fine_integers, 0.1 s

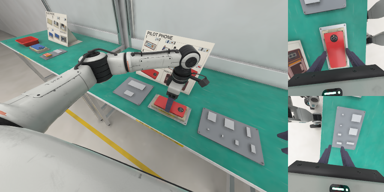R 358 -367 148, 0 0 -100, 98 -22 0, 40. L 481 -16 47, 0 1 -100, -97 22 0, 83. Base. Camera 144 24 463, 62 20 -76, 31 -95 0
35810,-36676,14760,24531,19597,-21,3967,48120,-1624,4685,-19556,24561,85,8254,0,0,0

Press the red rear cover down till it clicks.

35810,-36674,14759,24529,19594,-33,3967,48124,-1617,4995,-19552,24555,101,8254,-2,6,3
